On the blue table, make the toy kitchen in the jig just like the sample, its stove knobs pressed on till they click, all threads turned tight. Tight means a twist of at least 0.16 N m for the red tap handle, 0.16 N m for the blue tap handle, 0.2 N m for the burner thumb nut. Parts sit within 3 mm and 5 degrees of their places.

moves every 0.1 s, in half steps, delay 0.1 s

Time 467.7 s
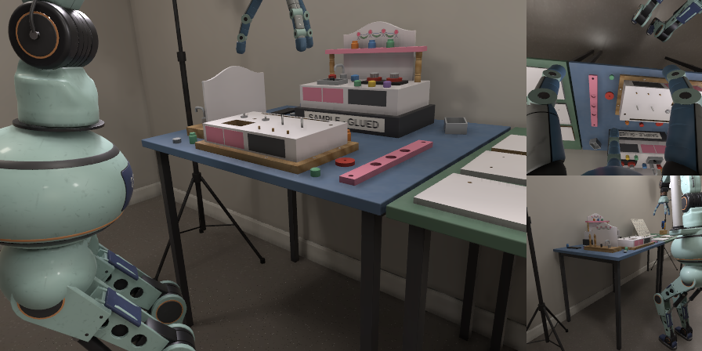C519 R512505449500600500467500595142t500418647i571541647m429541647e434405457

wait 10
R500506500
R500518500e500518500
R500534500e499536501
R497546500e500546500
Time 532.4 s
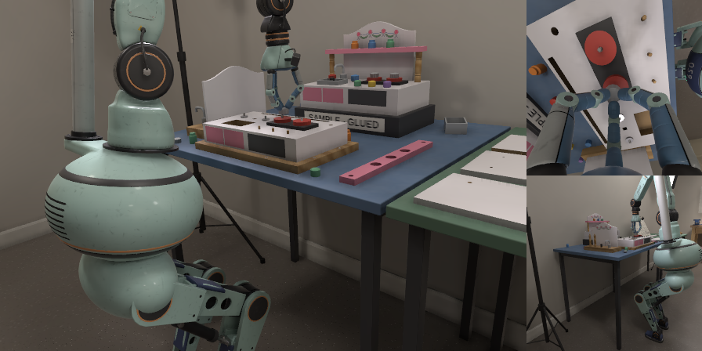C519 R512544514502600498401502510012t500485644i513507644m489506643e450423493

R500504500
R500504500
hold
R501502501
R500504500
R500502500
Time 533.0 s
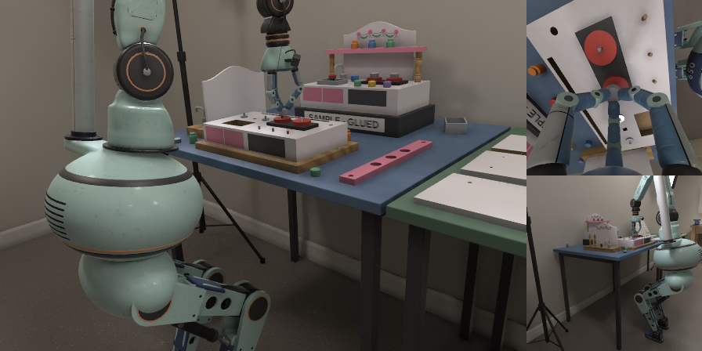C519 R512544514502600498401502510012t500485644i513507644m489506643e451423493

hold
R501498499
hold
R500498497
R499498496
hold
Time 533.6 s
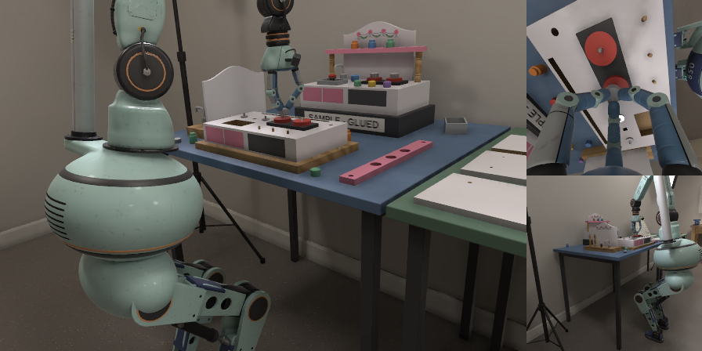C519 R512544514502600498401502510012t500485644i513507644m489506643e450423493

R501502499
hold
R500502500
R499502501
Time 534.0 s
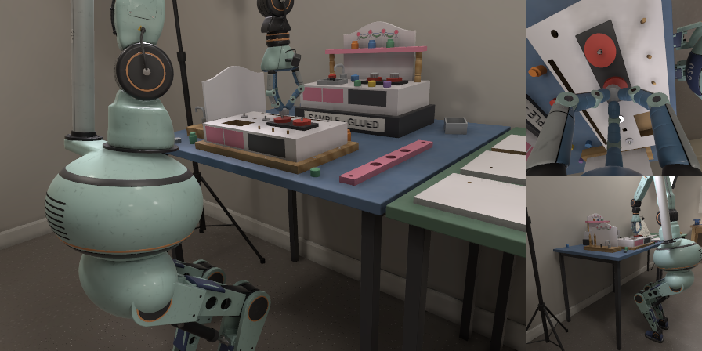C519 R512544513502600498401502510012t500485644i513507644m489506643e450423493

R500504500
R500504500
hold
R500502500
R499500499
R497500500
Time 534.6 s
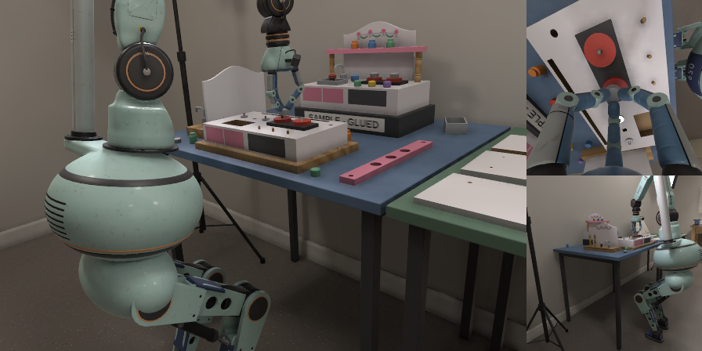C519 R512544513502600498401502510012t500485644i513507644m489506643e450423493

R496498498
R497496497
hold
R500500500
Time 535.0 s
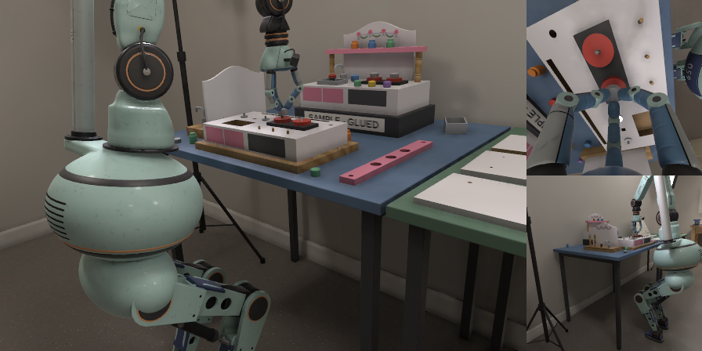C519 R512544513502600498401502510012t500485644i513507644m489506643e450423493

R500502500
R500504500
hold
R500502500
R500504500
hold
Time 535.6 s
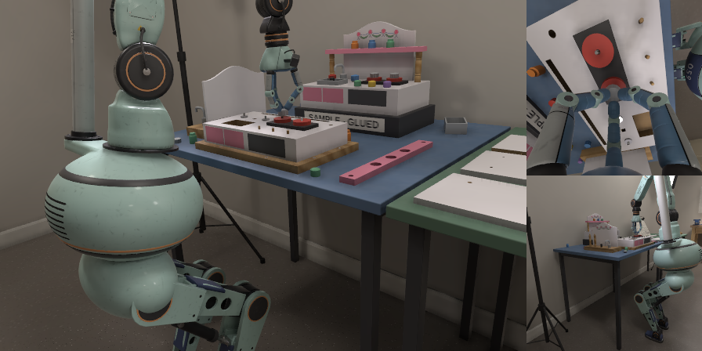C519 R512544513502600498401502510012t500485644i513507644m489506643e450423493

R500502503
hold
R497500500
hold
R497498500
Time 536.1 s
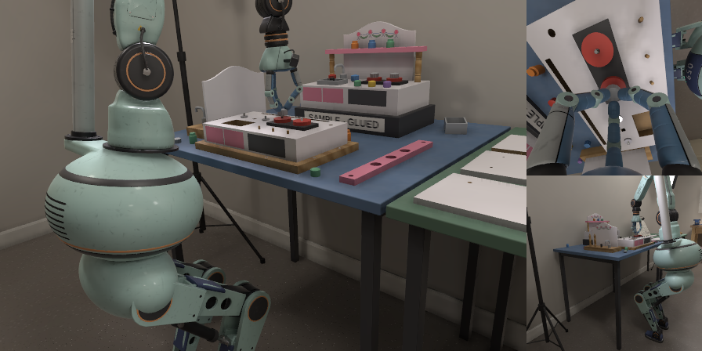C519 R511544513502600498401502510012t500485644i513507644m489506643e450423493

R499496501
R499498501
hold
R500502500
R500502500
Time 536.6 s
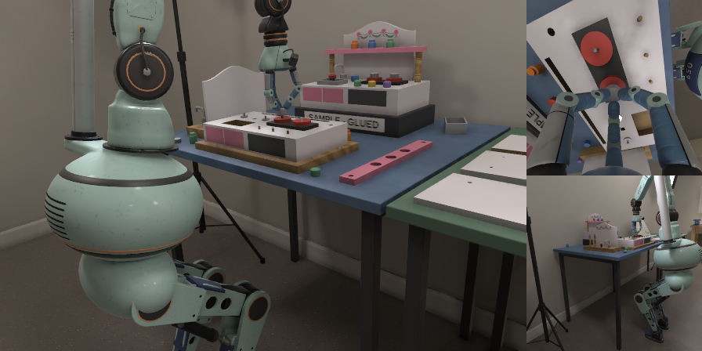C519 R511544513502600498401502510012t500485644i513507644m489506643e449423493

R500504500
hold
R500504500
R500502500
R499500501
hold
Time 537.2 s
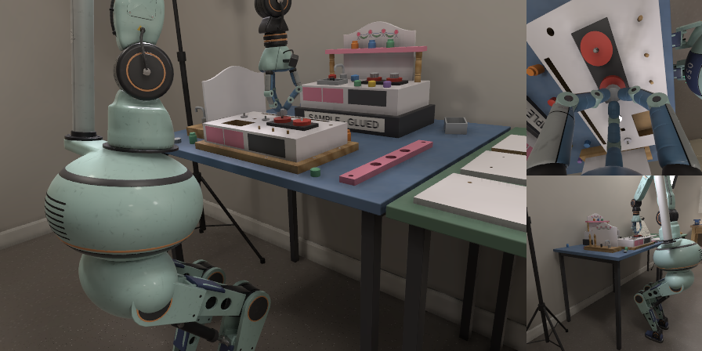C519 R511544513502600498401502510012t500485644i513507644m489506643e449423493

hold
R500496503
R498496504
hold
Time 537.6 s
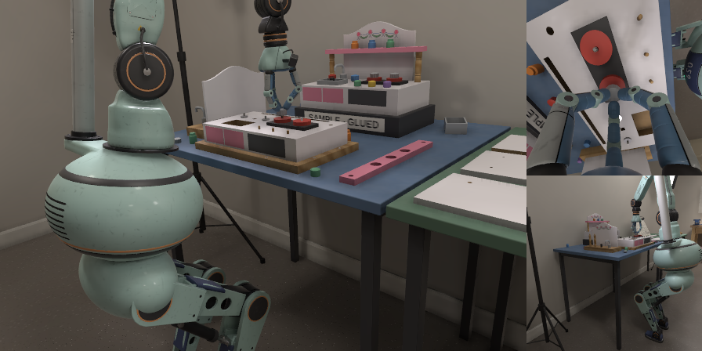C519 R511544514502600498401502510012t500485644i513507644m489506643e449423493

R500502500
hold
R500504500
hold
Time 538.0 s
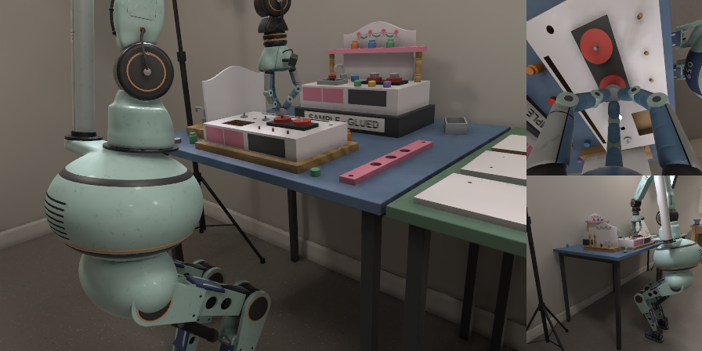C519 R511544514502600498401502510012t500485644i513507644m489506643e449423493

R500502500
R500504500
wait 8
R499502499499500499500
hold
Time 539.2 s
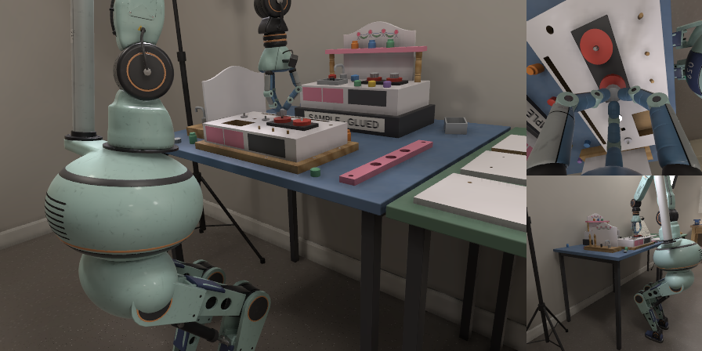C519 R511545514502600498401502510012t500485644i513507644m489506643e450423493

hold
hold
R500500500
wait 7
R499500501
R498500504499500499500
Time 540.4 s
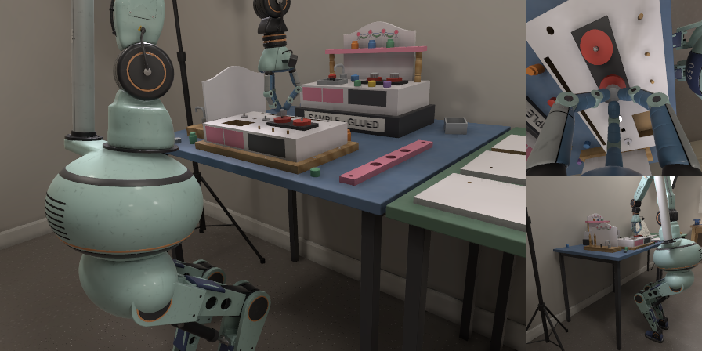C519 R511545514503600497401503510012t500485644i513507644m489506643e449423493

R498502504
R500500500
hold
hold
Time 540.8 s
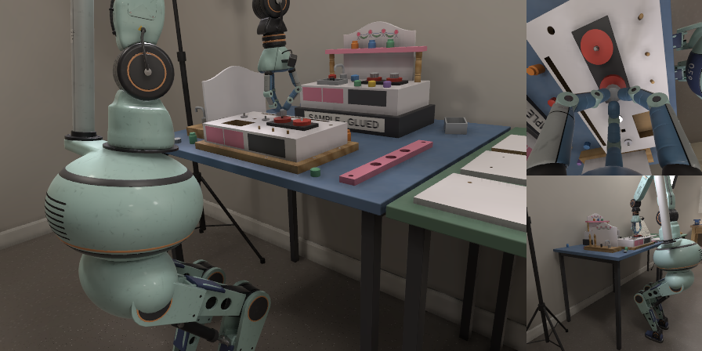C519 R511545514503600496401504510012t500485644i513507644m489506643e449423493

hold
R499500501
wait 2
R499502501
hold
R499502501
hold
R499504501500500500500
hold
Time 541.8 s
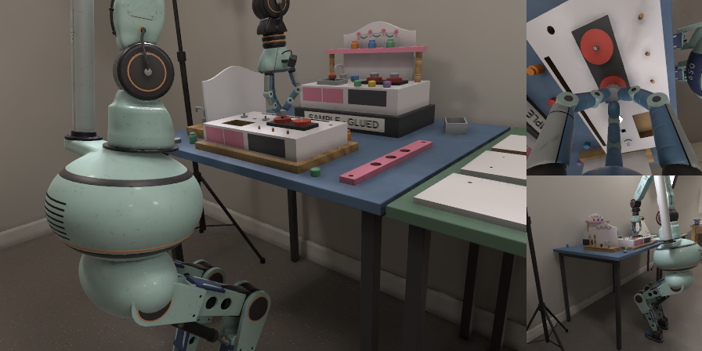C519 R511545514504600496401504510012t500485644i513507644m489506643e449423493

hold
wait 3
R499502501
R499504501
hold
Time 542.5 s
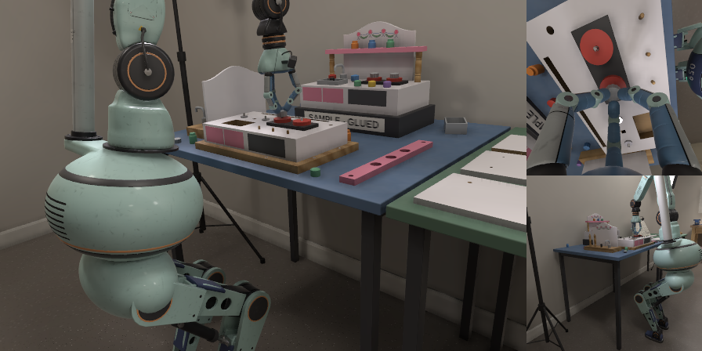C519 R511546514504600496401504510012t500484644i513507644m489505643e450423493

R500504503
R499504501
hold
R499502499
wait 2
R500504500
R500502500
R499500499
hold
R499502499
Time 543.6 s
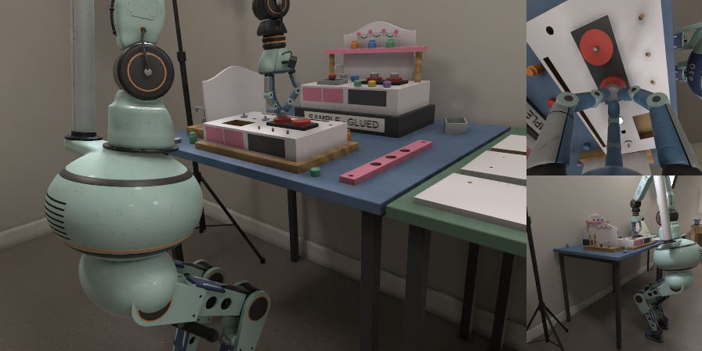C519 R511546514504600496401504510012t500484644i513507644m489505643e450423493

hold
R500504500
hold
R499502499
R497500497
hold
R497498500
hold
R499498501
R499500501
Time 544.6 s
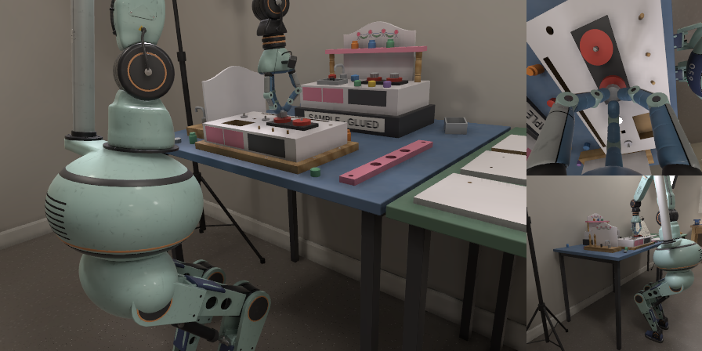C519 R511546514504600496401504510012t500484644i513507644m489505643e450423493

R500502500
R500504500
hold
R497504503
R498502504
R501500501
R501500499
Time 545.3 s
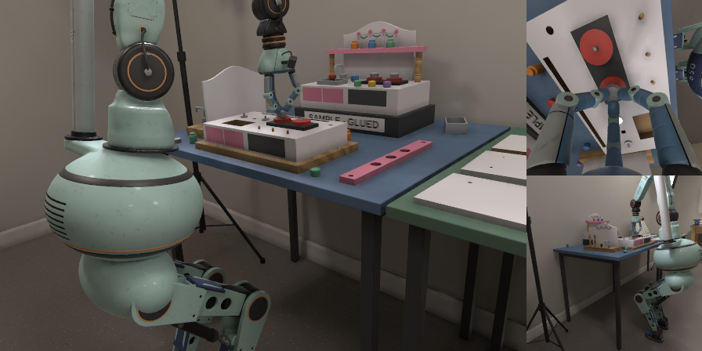C519 R511546514504600496401504510012t500484644i513506644m489505643e450423493

R500502500t500510494i485492490m514493491
Rt500507497i489495494m509496495
R500504500t500508496i488494493m510495494
Rt500510495i486493491m513494492
R503502503t500511494i484491489m515492490
R503500503t500512494i483491489
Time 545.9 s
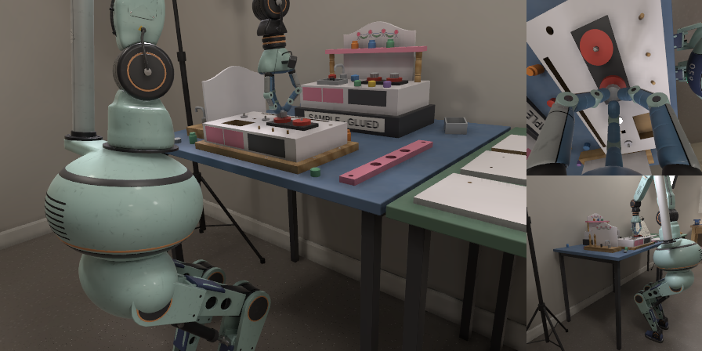C519 R511546514504600496401504510012t500484644i513507644m489505643e450423493

hold
R503498500
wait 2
R501500501
R501502501
R500504500
hold
R503504500
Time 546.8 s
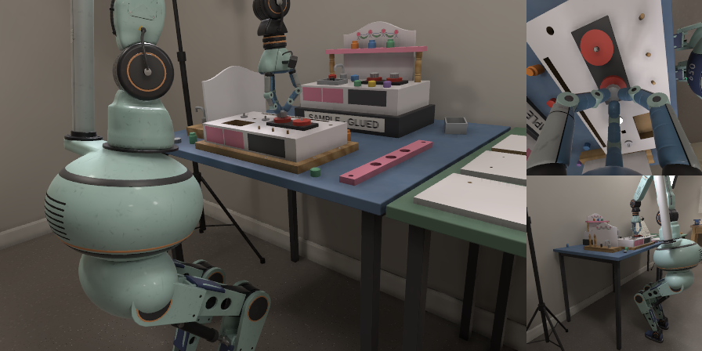C519 R511546514503600496401504510012t500485644i513507644m490506643e450423493

R503502497
R501500499
R500500500
R500502500
Rt500510495i485491490m514492491
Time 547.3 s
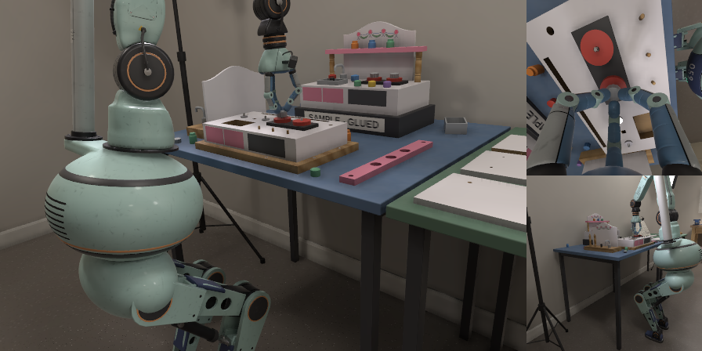C519 R511546514503600496401504510012t500485644i513507644m489506643e450423493

R500504500i484491489m515492490
Rt500511494i483490489m516491489
R497502497
hold
R499500496
R496498496
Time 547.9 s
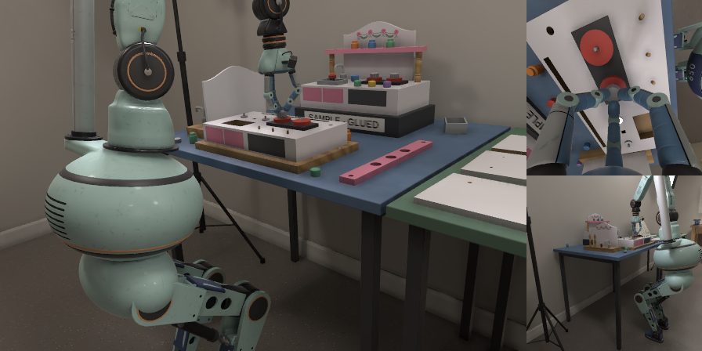C519 R511546514504600496401504510012t500485644i513507644m489506643e450423493

R496498498
R499500501
hold
R499502501
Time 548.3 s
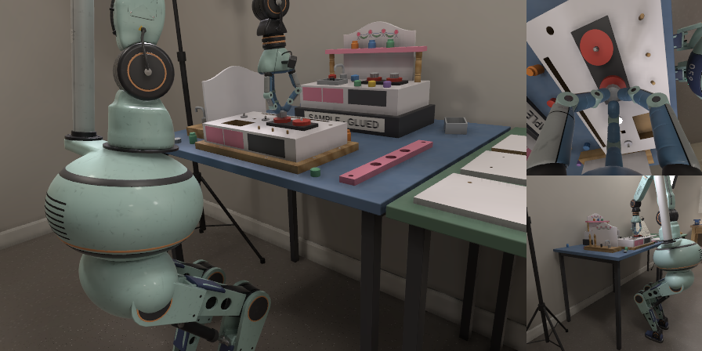C519 R511546514504600496401504510012t500484644i513507644m489505643e450423493

R499504501
hold
R497504500
R496502501
R497500503
R499500501
R500502500
hold
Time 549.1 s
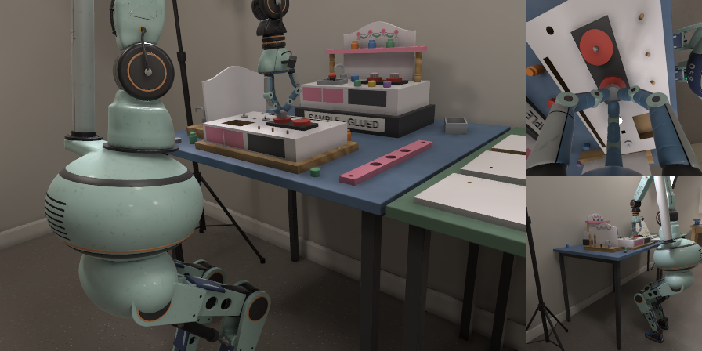C519 R511546514504600496401504510012t500484644i513507644m489505643e450423493

R500504500
R499504501
R497502503
R497500503
R499502501
R500502500
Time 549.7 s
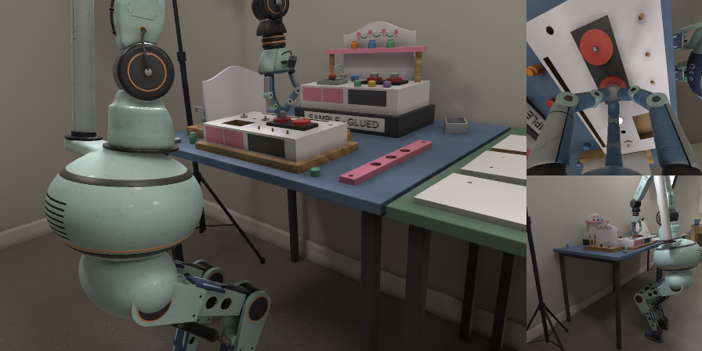C519 R511546514504600496401504510012t500484644i513506644m489505643e450423493

R500504500
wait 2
R500502503
R500500506
R498502504
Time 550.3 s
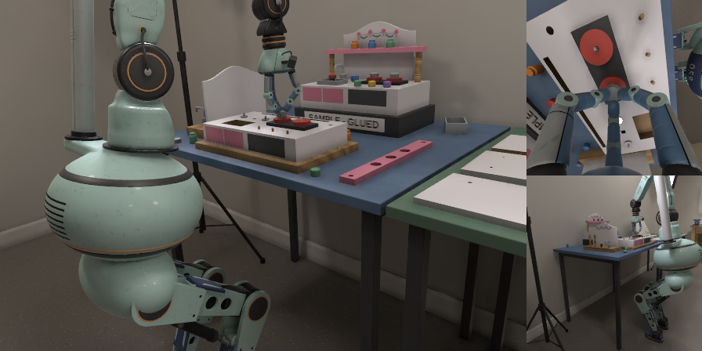C519 R511546514504600496401504510012t500484644i513507644m490505643e450423493

R500502500
R499504499
hold
hold
hold
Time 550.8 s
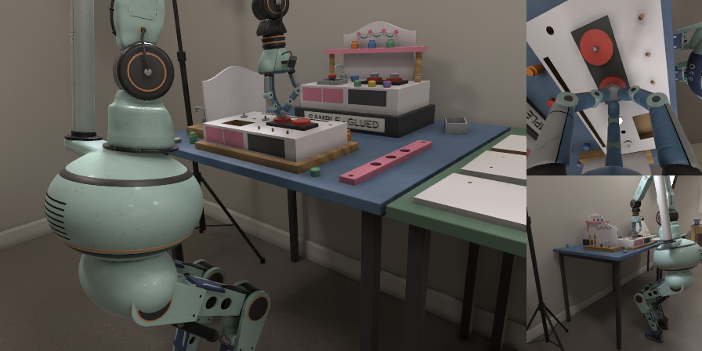C519 R511546514504600496401504510012t500484644i513507644m490505643e450423493

R500502503
R501500501
R500500500
R500502500t500510495i485492490m513493491
Rt500507497i489495494m509496495
R500504500t500509496i487493492m511494493
R500504503t500510495i485492490m514493491
R503502503t500512494i483491489m516492490
R503500503
R501502501
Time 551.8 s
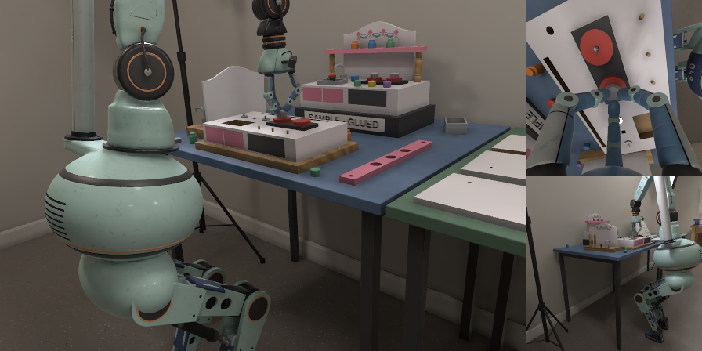C519 R511546514503600496401504510012t500485644i513507644m490505643e450423493

R500502500m515491489
hold
R500504500
hold
R501502501
R506500503
hold
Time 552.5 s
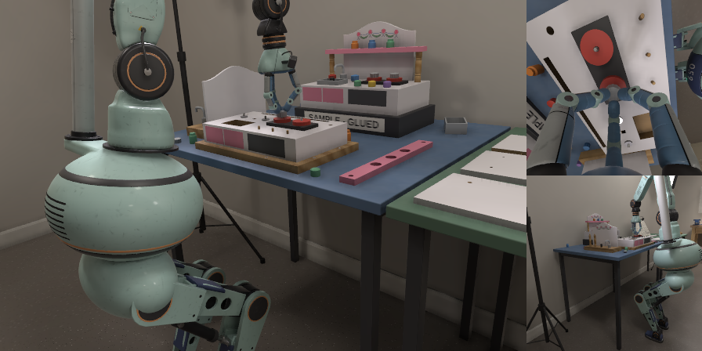C519 R511546514503600496401504510012t500485644i513507644m490506643e450423493

R506498503
R503498500
hold
R501500499
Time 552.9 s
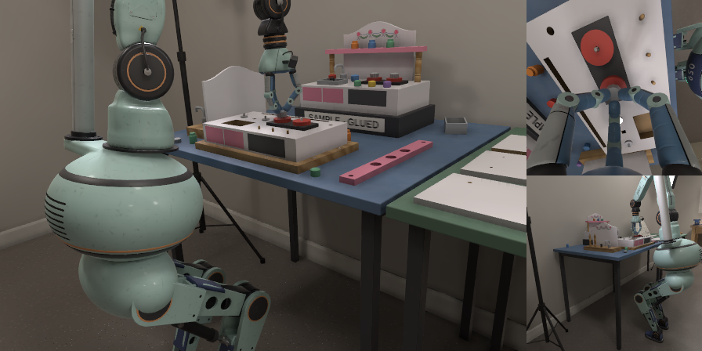C519 R511546514503600496401503510012t500485644i513508644m490506644e450423493

R501502499
R501504499
hold
R503504500
R504502499
R503500497
R500502497
R499502499
hold
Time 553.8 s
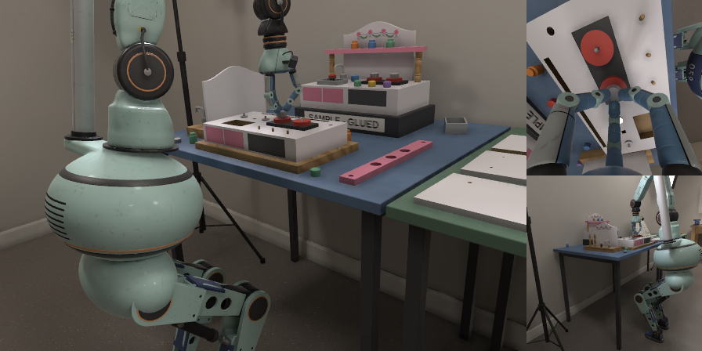C519 R511546514503600496401504510012t500485644i513508644m489506644e450423493

R499504499
R500504497
R500502494
R500500497
R499502499
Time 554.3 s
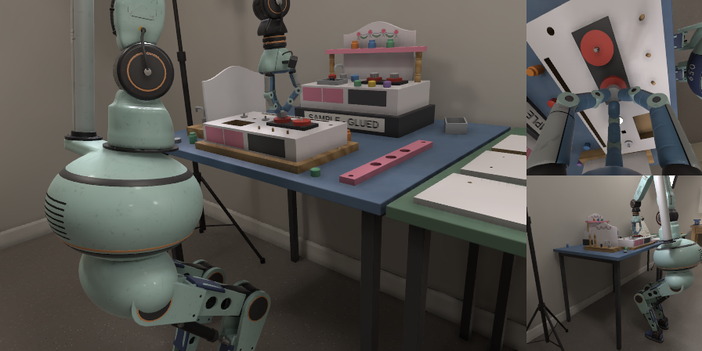C519 R511546514503600496401504510012t500485644i512508644m489506644e450423493

hold
R500504500
hold
R499504499
R497502494
hold
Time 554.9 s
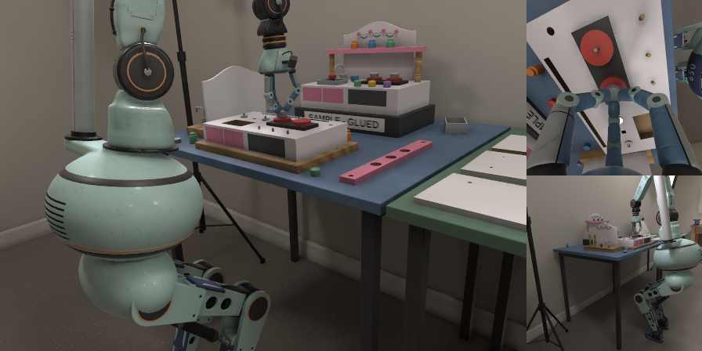C519 R511546514504600496401504510012t500485644i512508644m489506643e450423493

R497498494
R497498497
R500498500
R500500500
R499502501
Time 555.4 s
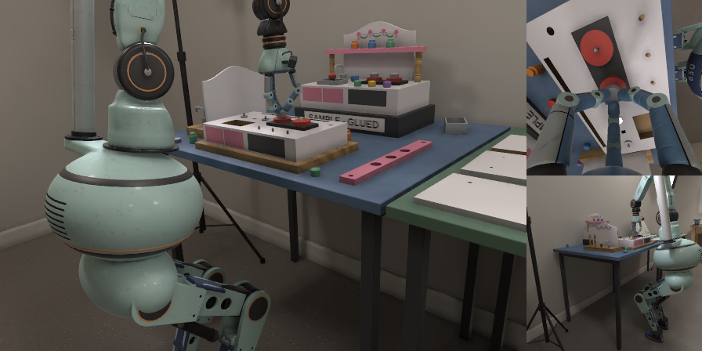C519 R511546514504600496401504510012t500485644i512508644m489506644e450423493

R500504500
R500506500
R500504500
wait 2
R500502500
hold
R497500500
R496498501
hold
R496496501
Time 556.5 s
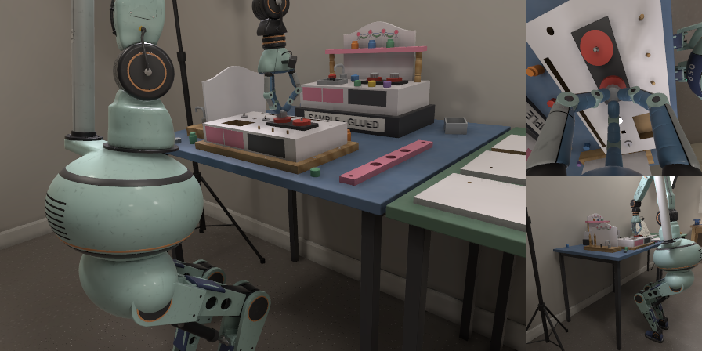C519 R511546514504600496401504510012t500485644i512507644m489505643e449423493

R497496503
R499498501
R500500500
R501504501
R501506501
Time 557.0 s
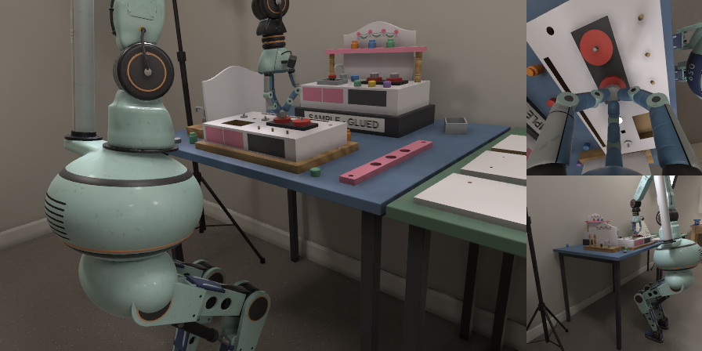C519 R510545514504600496401504510012t500485644i512507644m489505643e449423493

hold
R499504501
R496500504
R498500504
R501502501
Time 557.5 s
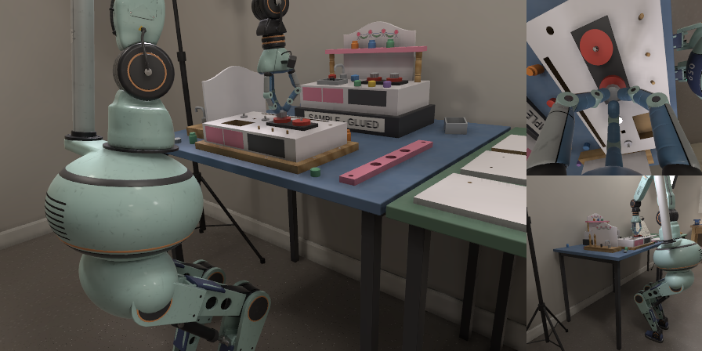C519 R510546514504600496401504510012t500484644i513507644m490505643e449423493

hold
R500504500
R500506500
hold
R498504504
R497502506
